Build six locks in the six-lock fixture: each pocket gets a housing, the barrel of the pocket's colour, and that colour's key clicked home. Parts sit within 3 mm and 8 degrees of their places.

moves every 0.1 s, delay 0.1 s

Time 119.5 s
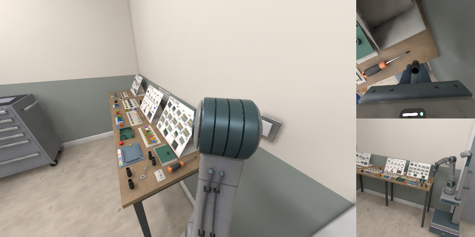C530 R539624376497599514599500517022e523528289 E472529

R474465485500497499500
R468471482500497500500
R463477480500496500500
R458482477499495500500
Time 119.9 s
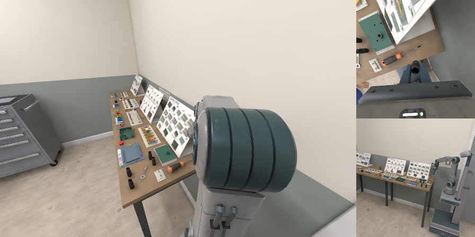C530 R526610368497599514598500522022e522527275 E472529

R455486475499495500500
R454490474500495500500
R453495474500494501500
R452498473499494501500
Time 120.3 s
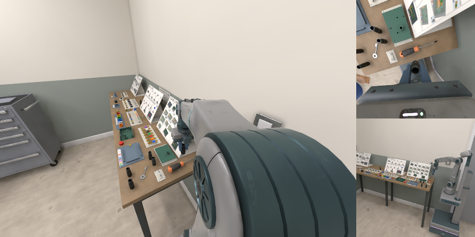C529 R506606357496599514596499530022e522528264 E472529

R452499474499494500500
R451499474500495500500e498502487
R451500473500495501500
R452500473500494501500
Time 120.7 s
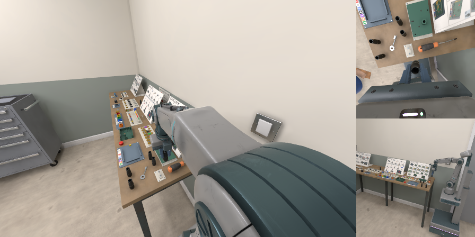C529 R485606346495599513593499537022e522528259 E472529

R452500474500494501500
R453500475500495500500
R458500477500495500500
R466500481500496501500
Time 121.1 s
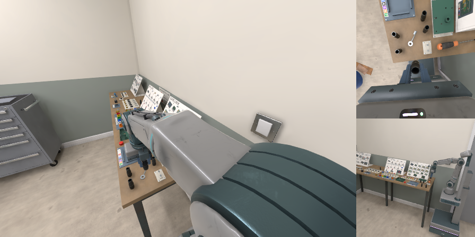C530 R465606335495599513590499545022e521528259 E472529

R476500487499497501500
R486500492
R494500497
R498499499
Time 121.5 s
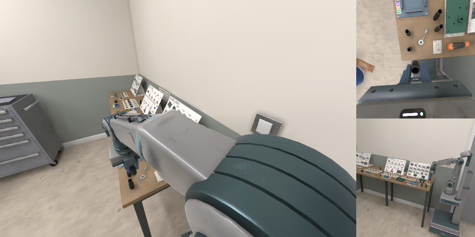C529 R458606331494599512588500547022e521528261 E472529

hold
hold
E501500
E511502
E528506
